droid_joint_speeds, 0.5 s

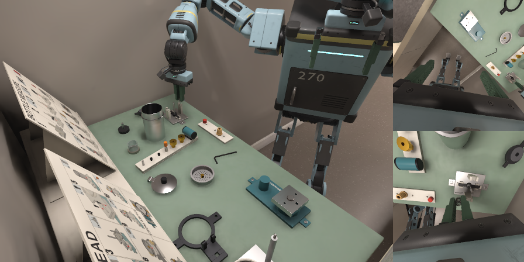R joints 49 123 -54 122 106 -58 15, 257 -547 113, 0 0 -100, -17 -99 0, 13. L joints 135 4 -70 75 -71 115 -101, 432 -16 400, 0 0 -100, 0 -100 0, 110. Torso joints 450. Camera 1119 -110 666, -73 -31 -61, -37 93 -3

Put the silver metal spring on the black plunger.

[0.01, 0.02, -0.07, -0.20, 0.12, -0.03, 0.01, 0.91, 0.00, 0.00, 0.00, 0.00, 0.00, 0.00, 0.00, 0.00, 0.000]
